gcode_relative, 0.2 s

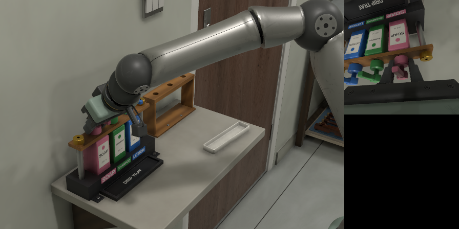R 629 233 158, 61 -10 -78, 17 99 0, 29. Camera -46 937 742, 48 -72 -50, -83 -56 2

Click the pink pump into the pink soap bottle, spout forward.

G91 G1 X0.2 Y-0.2 Z4.0 A0.0 B0.0 C0.0 S17.6
